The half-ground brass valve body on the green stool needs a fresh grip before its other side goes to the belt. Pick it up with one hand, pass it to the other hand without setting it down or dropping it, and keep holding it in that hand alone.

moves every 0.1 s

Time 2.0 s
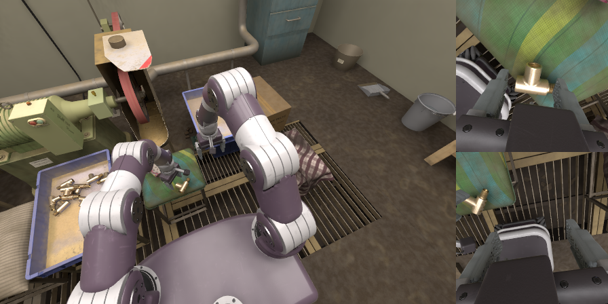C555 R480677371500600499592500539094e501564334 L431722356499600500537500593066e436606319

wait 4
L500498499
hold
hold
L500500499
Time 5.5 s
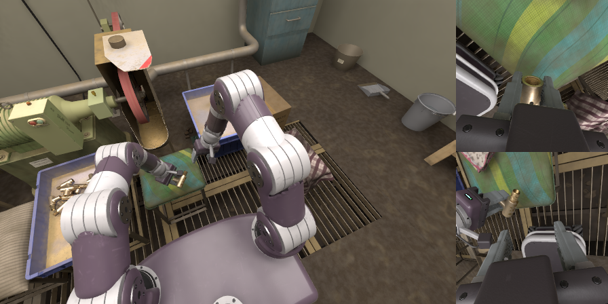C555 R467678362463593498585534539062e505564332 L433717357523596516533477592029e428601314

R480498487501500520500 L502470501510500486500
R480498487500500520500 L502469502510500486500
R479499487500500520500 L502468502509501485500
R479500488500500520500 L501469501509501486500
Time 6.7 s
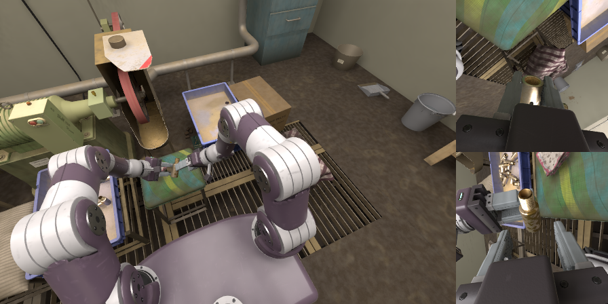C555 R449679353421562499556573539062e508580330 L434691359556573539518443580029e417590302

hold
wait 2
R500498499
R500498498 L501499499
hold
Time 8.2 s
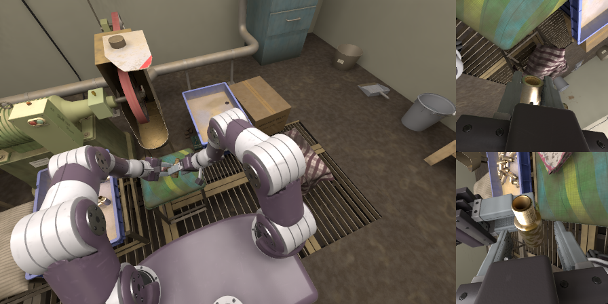C555 R439688352421562497556574538062e501588331 L435692359556573539517443580029e417591302

R495503499
hold
hold
R500499500500500500460
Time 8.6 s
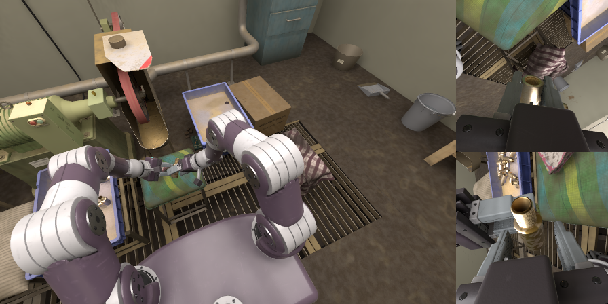C555 R438689351421562497556573538060e500589330 L435692359556573539517443580029e417591302

R500499500500500500460
R500500500500500500460
R500499499500500500490
R500499499500500500490
R500499499500500500490
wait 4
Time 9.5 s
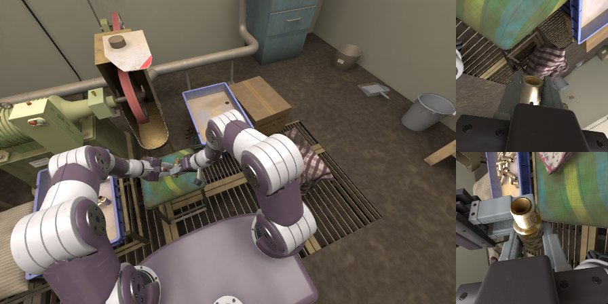C555 R438689352421562497556573538031e499589330 L435692359556573539518443581029e417591302

L501499500500500500524
hold
L500499499
hold
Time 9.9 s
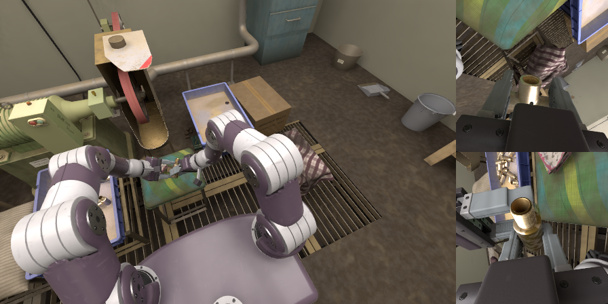C555 R438689351422562497556573538031e499589330 L435692359556573539518443581053e417591302

L498496497
L495491495
L489484492
L484478488
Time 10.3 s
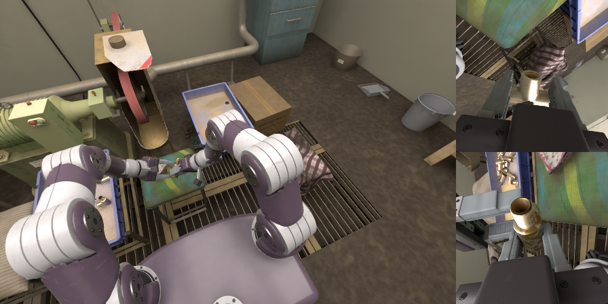C555 R438689351422562497556573538031e499589330 L432688357556573539517443580053e416587301

L480473485500500500540
L477469483500500500540
L478469484500501500520
L480473485
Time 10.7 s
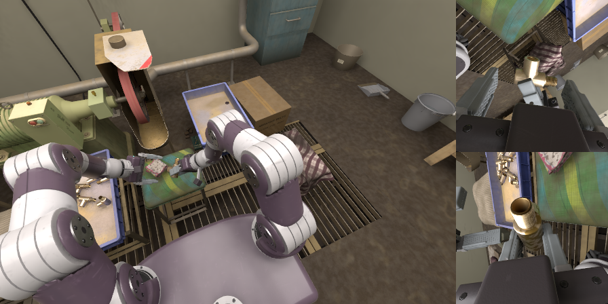C555 R438689351422562497556573538031e499589331 L423676351555573540518443580094e412577294

L484478488
R501498500 L488483491
L493489494
hold
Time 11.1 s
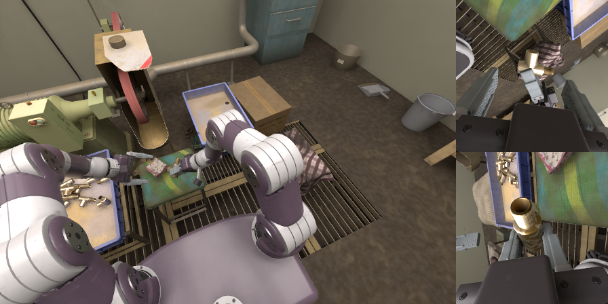C555 R438689352422562497556573538031e499589331 L417669347556573540518443580094e410572289

hold
hold
hold
hold
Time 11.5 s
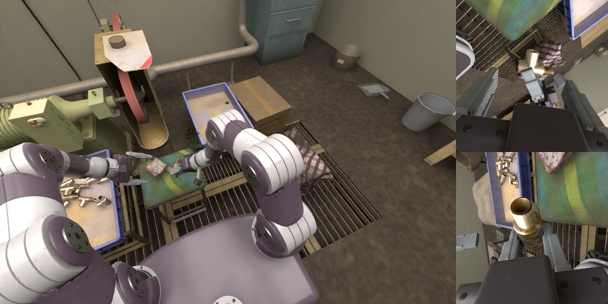C555 R438689352422562497556573538031e499589331 L417669347556573539518443580094e410572289

hold
hold
hold
hold
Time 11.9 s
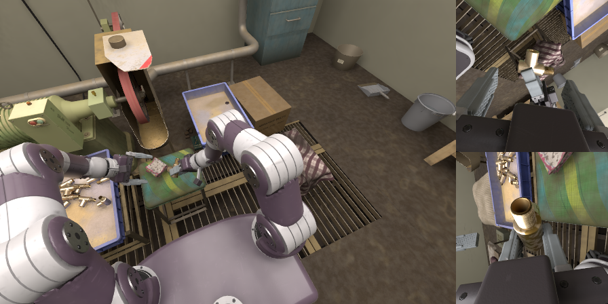C555 R438689352422562497556573538031e499589331 L417669347556573539518443580094e410572289

hold
hold
hold
hold
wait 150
done
